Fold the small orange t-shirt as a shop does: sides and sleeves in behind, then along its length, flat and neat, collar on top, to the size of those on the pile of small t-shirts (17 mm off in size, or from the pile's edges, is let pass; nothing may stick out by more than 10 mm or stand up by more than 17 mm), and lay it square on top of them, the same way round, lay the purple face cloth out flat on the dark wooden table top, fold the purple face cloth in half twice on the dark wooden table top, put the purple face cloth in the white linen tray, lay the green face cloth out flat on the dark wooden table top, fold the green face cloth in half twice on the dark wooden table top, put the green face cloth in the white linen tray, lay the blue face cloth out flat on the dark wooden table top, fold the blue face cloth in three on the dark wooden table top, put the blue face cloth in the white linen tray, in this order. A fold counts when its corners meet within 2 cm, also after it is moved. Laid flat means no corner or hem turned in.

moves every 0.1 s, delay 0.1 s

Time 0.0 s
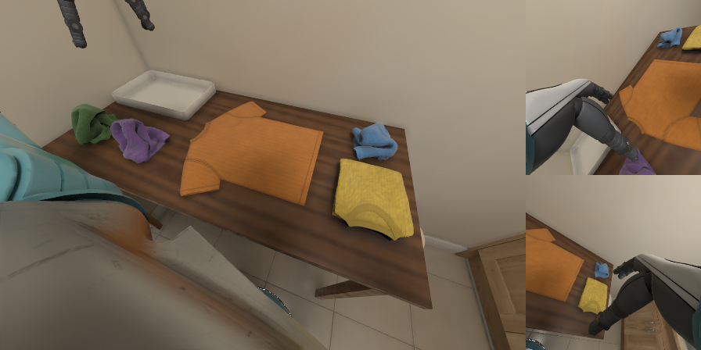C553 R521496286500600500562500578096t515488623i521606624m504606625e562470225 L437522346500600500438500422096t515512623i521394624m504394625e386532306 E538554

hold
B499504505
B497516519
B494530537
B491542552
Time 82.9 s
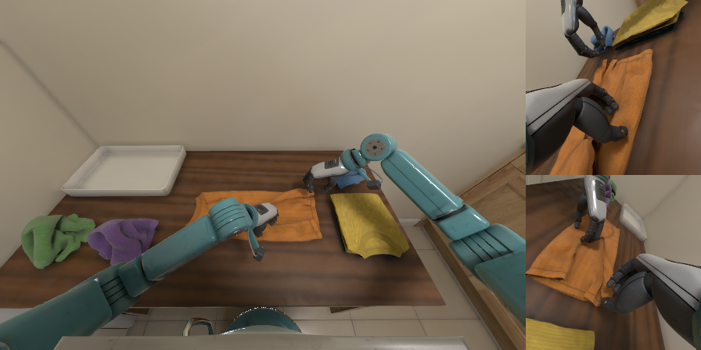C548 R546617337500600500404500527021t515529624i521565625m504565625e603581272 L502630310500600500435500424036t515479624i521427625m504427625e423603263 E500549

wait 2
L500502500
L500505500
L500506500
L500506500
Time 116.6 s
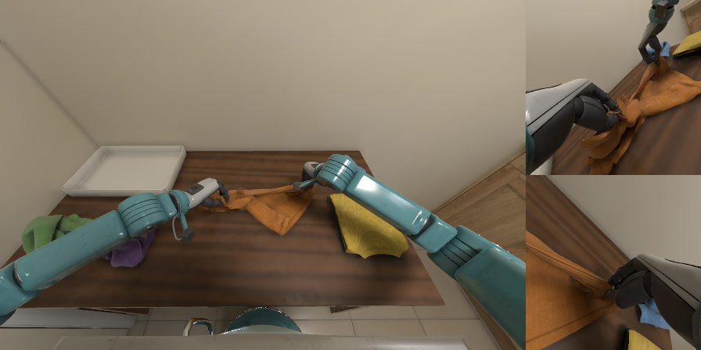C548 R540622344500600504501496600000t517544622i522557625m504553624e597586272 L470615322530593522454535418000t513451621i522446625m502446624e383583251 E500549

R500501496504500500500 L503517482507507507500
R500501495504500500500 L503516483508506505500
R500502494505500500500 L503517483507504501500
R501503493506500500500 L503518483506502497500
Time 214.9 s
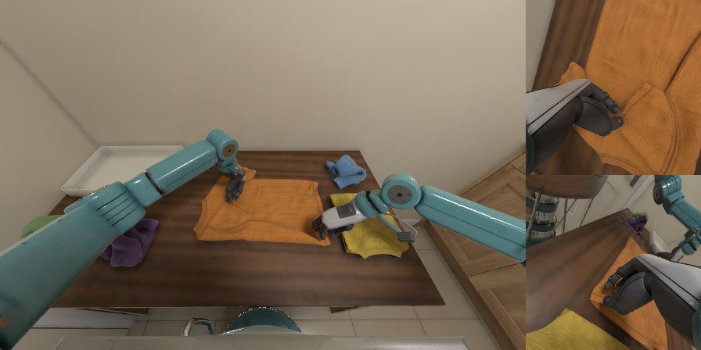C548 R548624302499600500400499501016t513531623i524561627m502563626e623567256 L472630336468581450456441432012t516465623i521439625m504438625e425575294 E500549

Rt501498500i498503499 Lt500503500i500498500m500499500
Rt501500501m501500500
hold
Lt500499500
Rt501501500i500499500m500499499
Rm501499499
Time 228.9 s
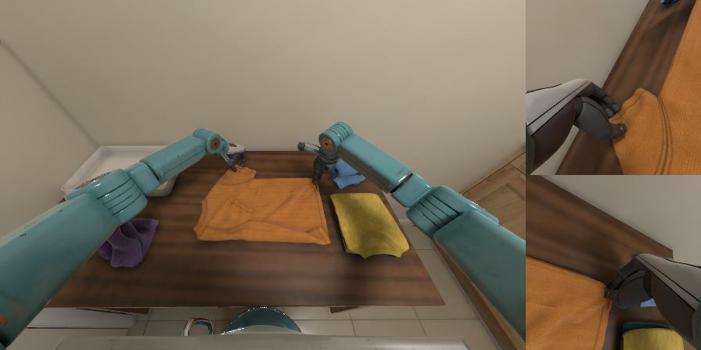C548 R550627356484593466540538584000t516543623i521554626m503550623e587574288 L475631378500600499446500416026t515474624i521433625m504433626e427569297 E500549

hold
hold
L500501500
L500503500
L500505500
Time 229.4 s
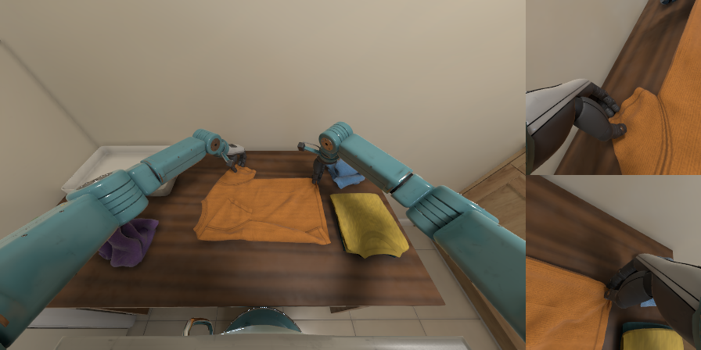C548 R550627356484593466540538584000t516543623i521554626m503550623e587574288 L475632378500600500446500416026t515474624i521433625m504433626e428570297 E500549

L500504500
L500503500
hold
L500503500
Li500499501
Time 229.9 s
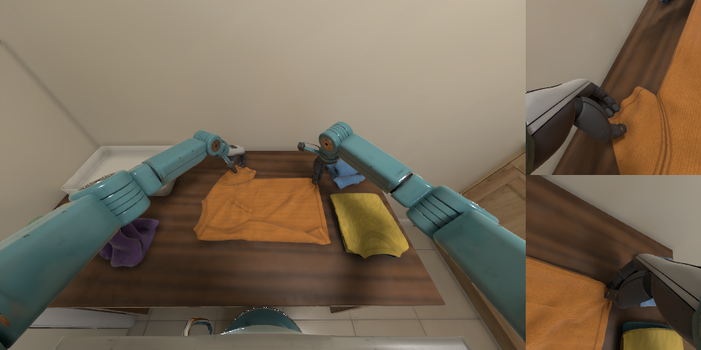C548 R550627356484593466540537584000t516543623i521554626m503550623e587574289 L476633379500600500446500416026t515474624i521433625m504433626e429570297 E500549

hold
hold
Lt501499500i501499500
hold
Li501498500
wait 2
Lt501495499i499502499m500502499
L499503499t502484496i499510497m500506498
Lt503474492i499517495m501509497
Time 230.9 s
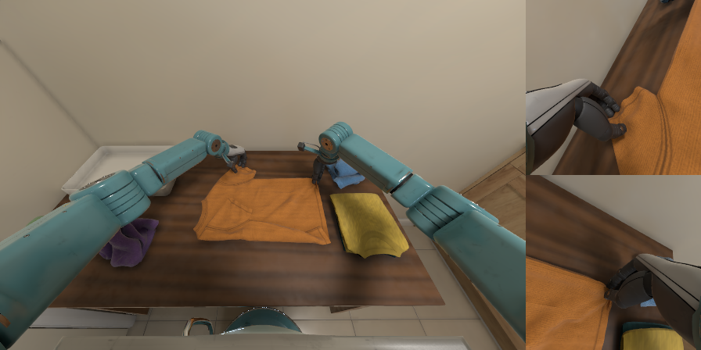C548 R550627356484593466540538584000t516543623i521554626m503550623e587574289 L476633379500600500446500416019t515469623i521436624m504435625e429570297 E500549

Lt503474490i499517495m501509497
L500502500t501486494i499509497
Lt500493498i500505499m500503500
L500502500t500498500i500503500m500501501
L499503500t500501501i500501501m500500501
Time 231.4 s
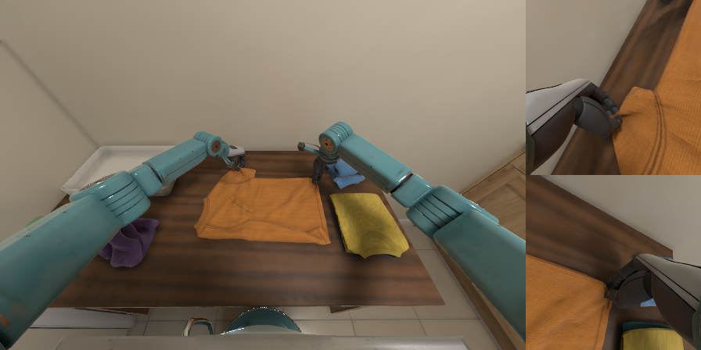C548 R550627356484593466540537584000t516543623i521554626m503550623e587574289 L476633378500600500446500416001t516459621i521443623m505442624e429570297 E500549

Lt499502501
Lt499502502i500499501
L499504499t500502501m500500501
Lt499505501i501496501m499498501
Lt499508502i501494501m499496501
Lt499509502
Lt499509502i500494502m500497501
Lt500509502i500495501
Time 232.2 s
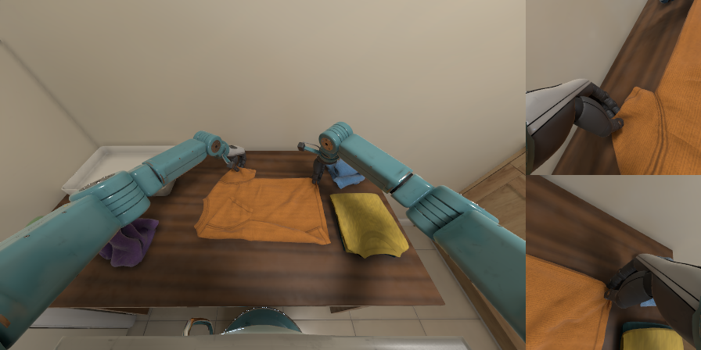C548 R550627356484593466540537584000t516543623i521554626m503550623e587574289 L476633379501600500446500416010t515464623i521440624m504438625e428570297 E500549

L498504499t500502501i500498501m500501500
Lt501494499i500503499m500503499
Lt501487497i500508498m500505498
Lt502484495i499510497m501506498
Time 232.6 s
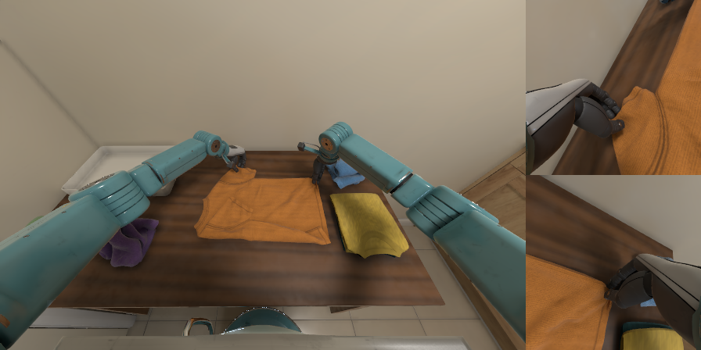C548 R550627356484593466540537584000t516543623i521554626m503550623e587574289 L475633379501600500446500416009t515464623i521440625m504439625e428570297 E500549

L499503499t503479491i499513495m501508497
Lt503478490i499514494m500508497
L499503498t504473486i499518492m500509496
Lt504471484i499520491m500509496
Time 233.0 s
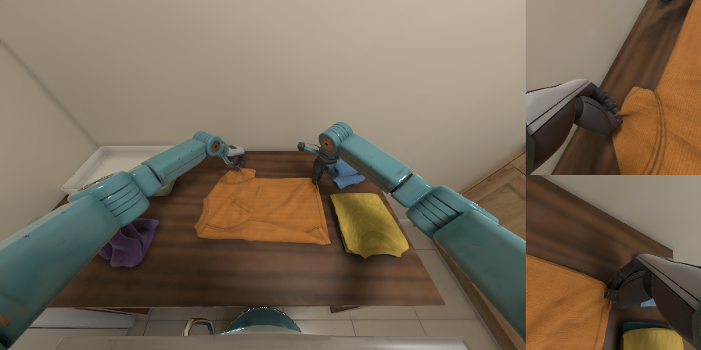C548 R550627356484593466540537584000t516543623i521554626m503550623e587574289 L475633378501600500446500416000t516458622i521443624m504444624e428570297 E500549

L499504499t504472485
Lt504474487i500519492
Lt503477488i499517493m501507497
Lt502479490i498516494m501505498
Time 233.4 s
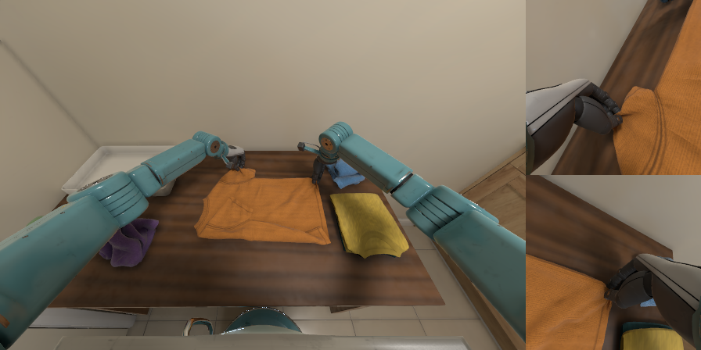C548 R550627356484593466540537584000t516543623i521554626m503550623e587574289 L475633378501600500446500416000t516457622i522443624m504446623e428570297 E500549

Lt503472485i498521491m501508497
Lt504470484i498522490m500509496
Lt504469483
L499504498i499523489m500509495
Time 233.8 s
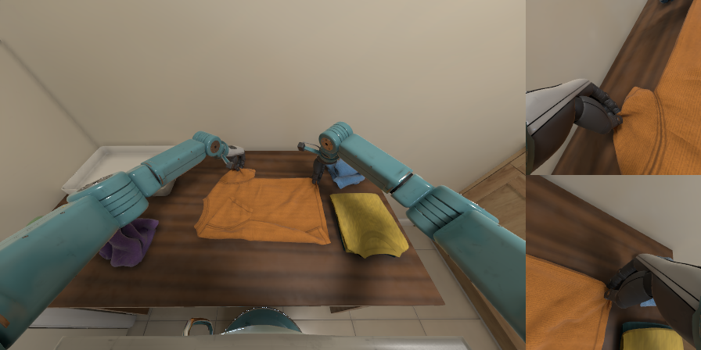C548 R550627356484593466540537584000t516543623i521554626m503550623e587574289 L475633378501600500446501416000t517457623i523444625m504447623e428570297 E500549

Lt503468482
Li497523489m501508496
hold
hold
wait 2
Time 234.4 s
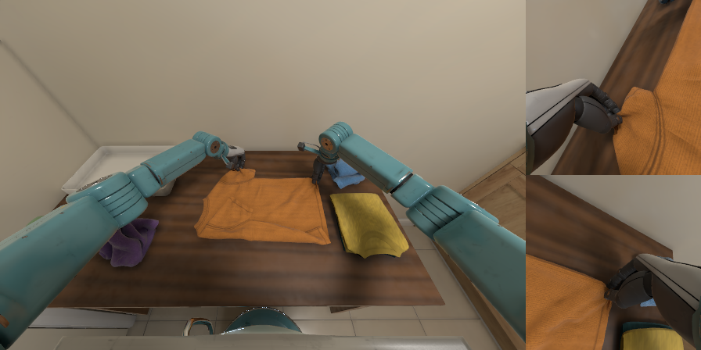C548 R550627356484593466540537584000t516543623i521554626m503550623e587574289 L475633378501600500446501416000t516457623i520443625m504448623e427570297 E500549

L499500499m501509496
hold
L499496498i499524488
L499492497
L499490497
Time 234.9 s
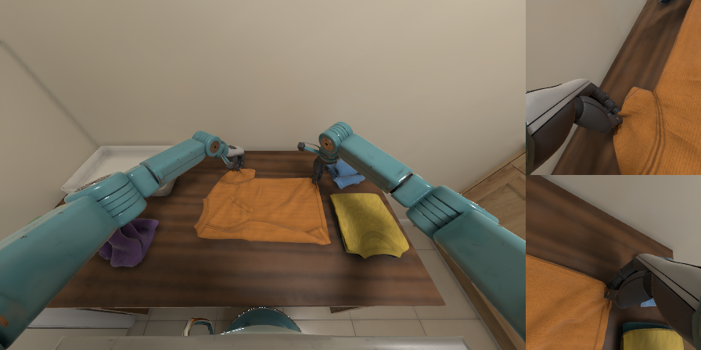C548 R550627356484593466540538584000t516543623i521554626m503550623e587574288 L475632377500600500446500416000t516457623i521443625m504448623e425570296 E500549

L500490498
L501489498
L500489498
L500491498
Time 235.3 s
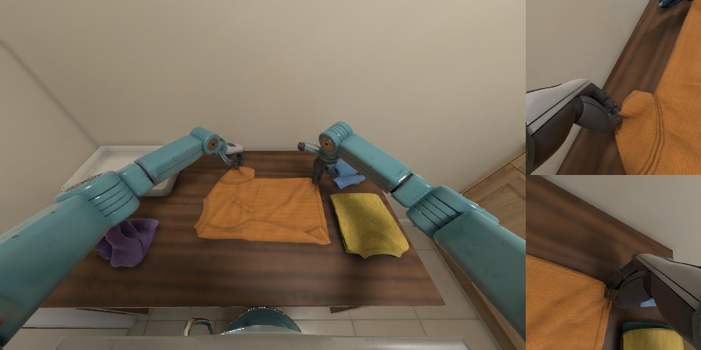C548 R550627356484593466540538584000t516543623i521554626m503550623e587574288 L475628376500600500446500416000t516457623i521443625m504448623e422569296 E500549

L500494499
L500497500
hold
hold
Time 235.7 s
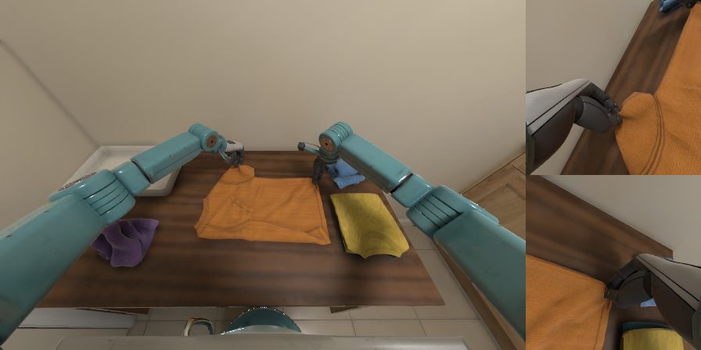C548 R550627356484593466540538584000t516543623i521554626m503550623e587574288 L475625376500600500446500416000t516457623i521443625m504448623e422568296 E500549

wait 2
R500499499502499499500 L500496497501498500500
R500497497503497499500 L499490493502496500500
R500496495505495498500 L498485489503494499500
R500494494507494498500 L498482487503492499500
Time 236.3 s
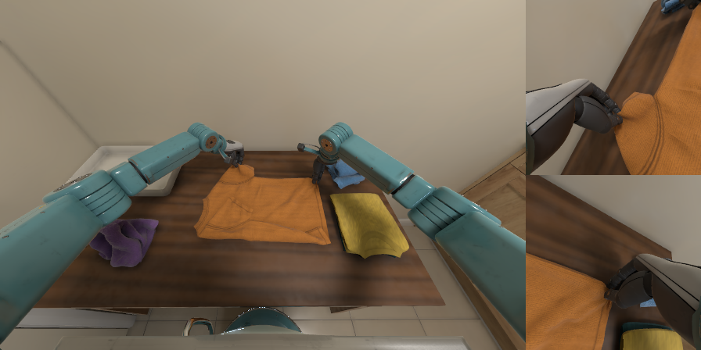C548 R550627355486594469538535586000t516543623i521554626m503550623e589574287 L475623374500600502449502414000t516457623i521443625m504448623e417568295 E500549

R500494494508493497500 L499481485503492498500
R501495493508493497500 L499482484503492498500
R500496492507493497500 L499485483503492499500t504468482
R500495491507493498500 L499486482503491499500
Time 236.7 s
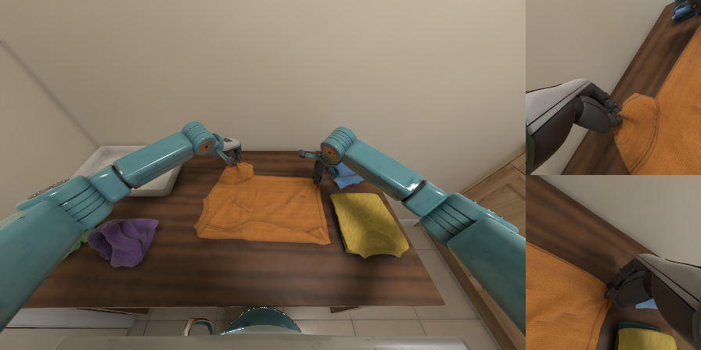C548 R551625352493597478531523592000t516543623i521554626m503550623e595575283 L474615368503600507459507409000t516457623i521443625m504448623e409569291 E500549

R501496491509492498500 L498488481503491499500e487500493
R501496490510491499500 L498489479502490499500
R500496489510490499500 L499490478503490499500
R500497488510490499500 L499491477503490499500
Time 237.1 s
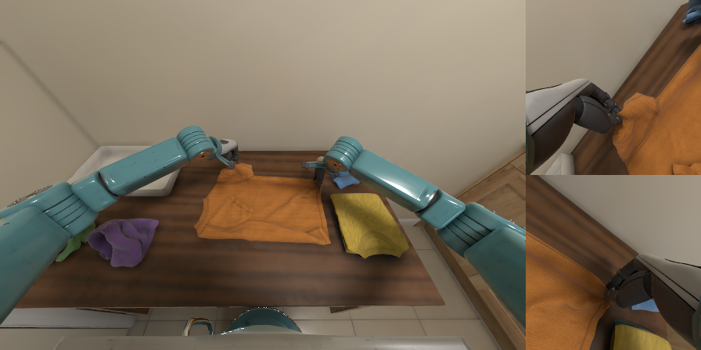C548 R551623349497600491520510598000t516543623i521554626m503550623e602576277 L473610360503599511473512405000t516457623i521443625m504448624e404570288 E500549

R500497487510490499500 L499492476503490500500
R501497487510490499500 L499494476503490500500
R501499488510490499500 L499497477503490500500
R501500488510491499500 L499500477504490500500
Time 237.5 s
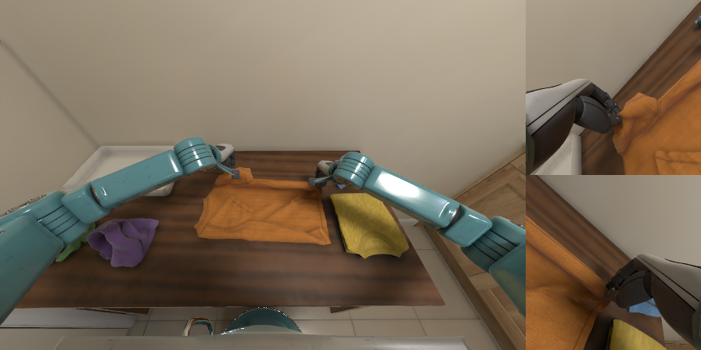C548 R551621344499600505505495600000t516543623i521554625m503550623e609577270 L473607350502599517487517402000t516457623i521443625m504448624e403573285 E500549

R501502487510492500500 L500504477504491500500
R501503487509492501500 L500507477505492500500
R501504487509492501500 L500511477505491500500e502512492
R501505487510492501500 L500513477505491501500
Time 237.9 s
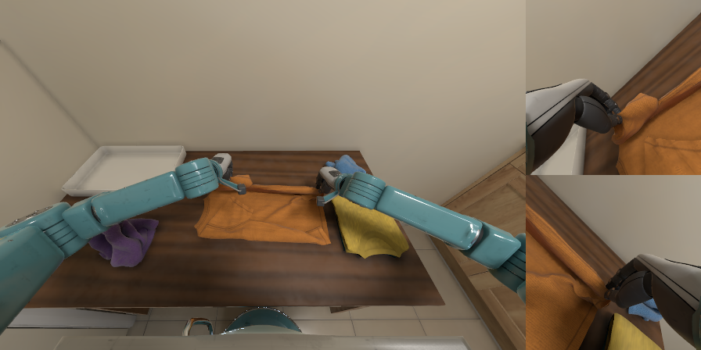C548 R551622340498598519493481598000t516543623i521554625m503550623e614577262 L472609341500597524500524403000t516457623i521443625m504448624e403578282 E500549

R501505488510492502500 L500514479505492501500
R501505489509492502500 L500515480505492500500
R501506490509493501500 L500515481505493500500
R500506491508494501500 L501516482505494501500
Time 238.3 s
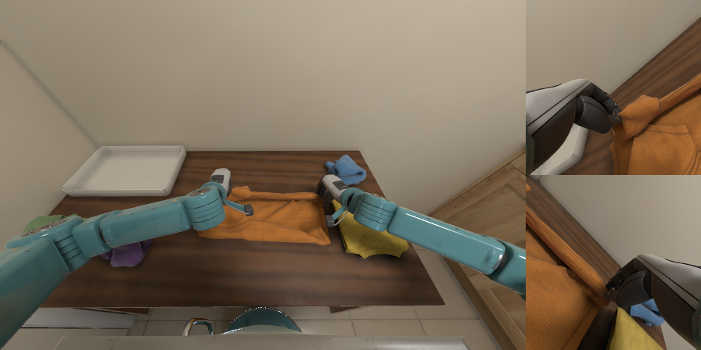C548 R551624335493594532482467593000t515543623i521554625m503550623e619577254 L472615332496595531511531406000t516457623i521443625m504448624e405585277 E500549

R500506492507494502500 L501517483505494501500
R501507493507494503500 L500518484505494501500
R502508493507494502500e505501487 L500520485504495502500e506511492
R501508493507495502500e503501488 L501520487504495502500e507510493
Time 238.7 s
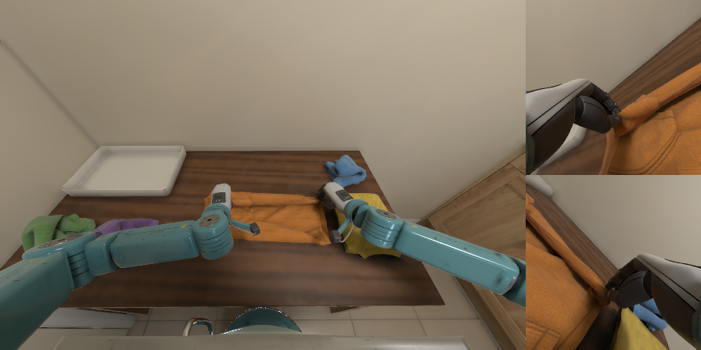C548 R551627332487590541476457587000t515543623i521554625m503550623e621577248 L472622325492593537519538409000t515456623i521443625m504448624e408590273 E500549

R501508495506496502500 L501517490504496501500e506509493
R500506496504497501500 L500513492503497501500
R500503498502498500500 L500507496
R500501500 L500503499
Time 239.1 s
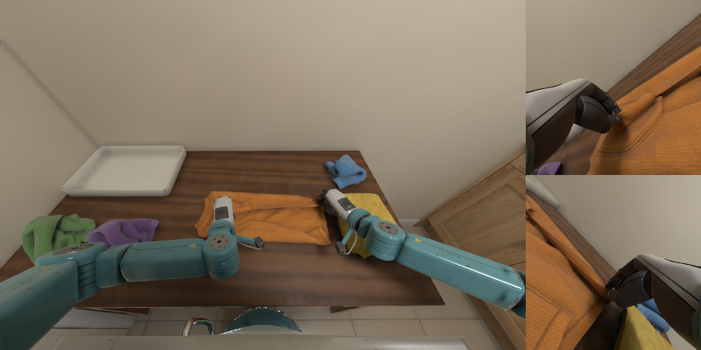C548 R551629330484587547472450582000t515543623i521554625m503550623e621578245 L472628321489591541522542412000t515456623i521443625m504448624e410593271 E500549

hold
hold
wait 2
R500502500 L500503500
R500504500 L500506500
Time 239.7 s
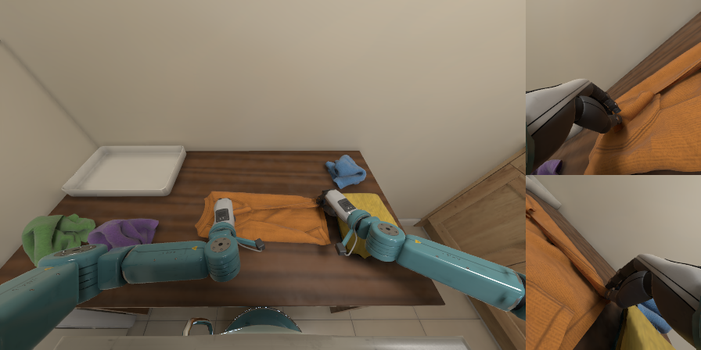C548 R551630330484587547471450582000t515543623i521554625m503550623e621578244 L472629321489591541522542412000t515456623i521443625m504448624e410594271 E500549

R500504500
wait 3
Rt504529484i498478488m501494496 Lt504472485i498522490m501507496
Rt502513494i499490495m501502500 Lt502488494i499510495m501500498
Rt500493500i500505499m501511501 Lt500507501i499497500m500491501
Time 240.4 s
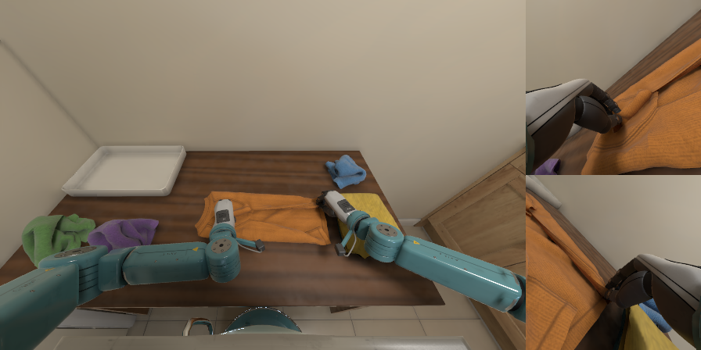C548 R551631330484587547471450582000t515543623i521554625m503550623e621579244 L472630321489591541522542412000t516456623i522443625m504447624e410594270 E500549

Rt500486502i500510500m501514502 Lt499515502i499492501m500489502
Rt500484502i499511500m500513502 Lt500517502i500491501m500489502
Rm500506502 Lt500511502m500494501
Rt500496500i500502500m500501500 Lt500503500i500498500m500499500
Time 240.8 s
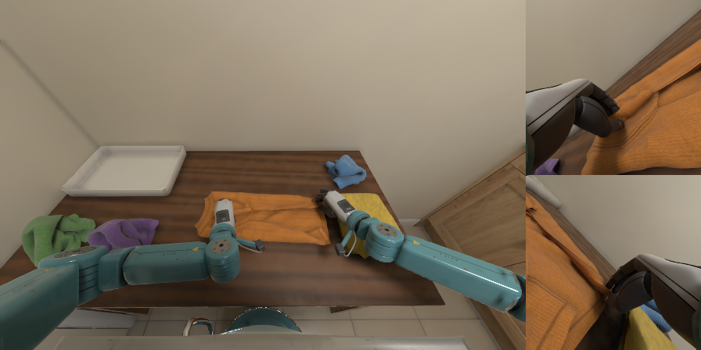C548 R551631330484587547471450582020t515530624i521564625m504565625e621579244 L472630321489591541522542412020t515471624i521435626m504435626e410594270 E500549

Rm500499500 Li500501500
Li500501500
Rt500500501
Rt500501500i500501500
Rt501506499i500497500m500498499
Rt501511497i500494498m500496498
Rt501509498i500494499m500496499
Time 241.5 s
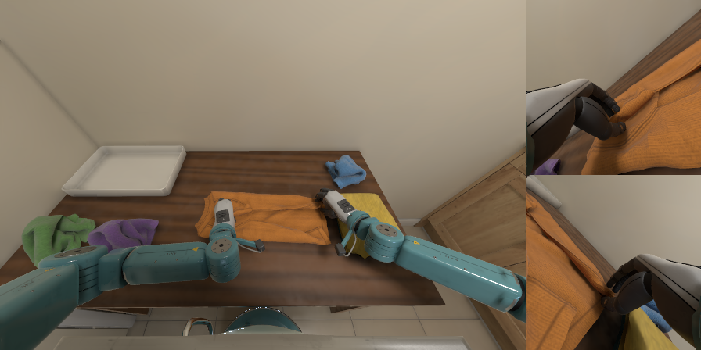C548 R551631330484587547471450582017t516532624i521563625m504564625e621579244 L472630321489591541522542412021t515471624i521435626m504435625e410594270 E500549

Rt500503499i500498500m500498500
Rt499498501i500501501
Rt499497501
Rt499497501
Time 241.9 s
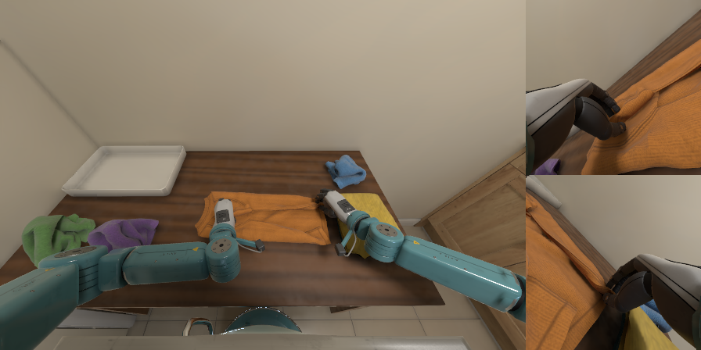C548 R551631330484587547471450582010t516536623i521561625m504561624e621579244 L472630321489591541522542412021t515471624i521435626m504435625e410594270 E500549

hold
Rt500498501i500501501
Rt500498501m500500501
Ri500501500
Rm500499500
R500499500 L500500501498500499500
R501498499i500499500m500499500 L500498502495500498500
R501497499 L499497503491500497500
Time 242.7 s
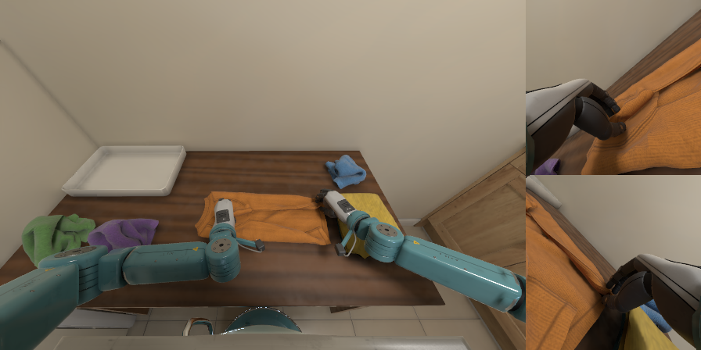C548 R551630330484587547471450582013t515533624i521562625m504560625e621579244 L472630322489591539523540411021t515471624i521435626m504435625e410593270 E500549

R501496498 L499496505488500496500
R500495498 L499496506486500496500
R501494498 L499497506486500496500
R501494497 L499498506485500496500
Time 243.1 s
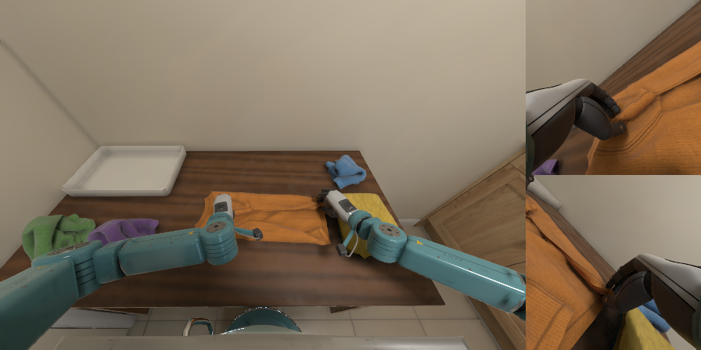C548 R552629330484587547471450582013t515533624i521561625m504560625e622577244 L472628323494597522524523406021t515471624i521435626m504435625e409591273 E500549

R501493497 L499499507485501496500e498491510
R501493497t500499500i500501500m500502500 L499499508486502496500
R501492497t500496500i500504500m500505500 L498501509486502496500
R500491496 L498502509486502496500
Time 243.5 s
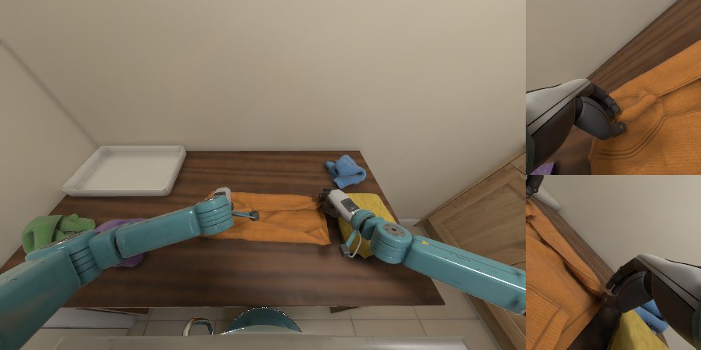C548 R552625328484587547471450582014t515532624i521561625m504561625e623575243 L471628325500600502524502403021t515471624i521435626m504435625e408588276 E500549

R501491496 L498502508486503496500
R501492497498496499500 L499502505489503497500
R501493498495492498500 L500502501493503499500
R501494498493489497500 L501501498497504500500
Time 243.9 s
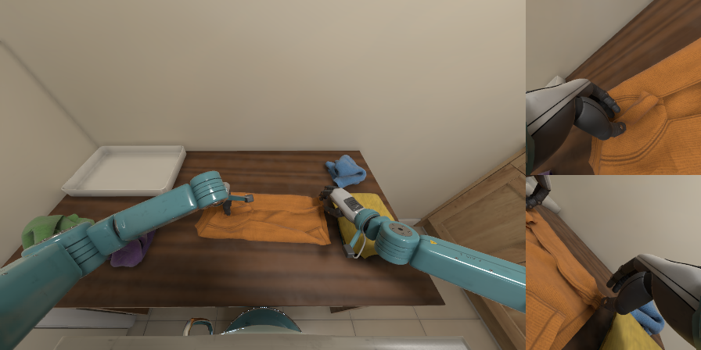C548 R552622327483588545468452582021t515529624i521565625m504565625e626570244 L471629327504599484519483403021t515471624i521435626m504435625e408586278 E500549

R501494499492488497500 L502501496498504500500
R500494500492487496500 L502501495498503499500
R500494500493487496500 L502501494498503499500
R500495499493487496500 L502501494499504500500
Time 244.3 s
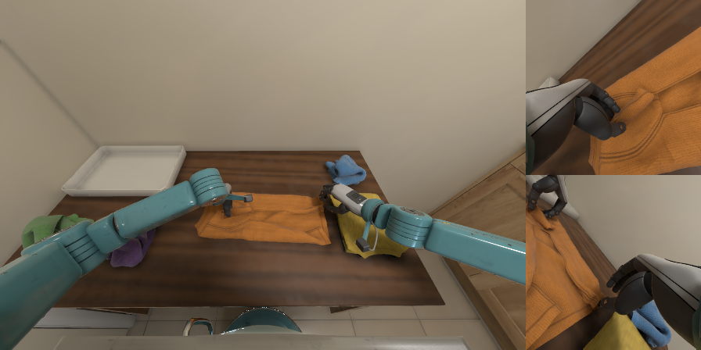C548 R552620326481593532452463579021t515529624i521565625m504565625e628561249 L472629325504598480514480403021t515471624i521435626m504435625e408586278 E500549

R500496499494487496500 L502501493499505500500
R500497499495486495500 L503501492499505500500
R500497499495486495500 L503500492498505500500
R500497499495487495500 L504500491498506500500
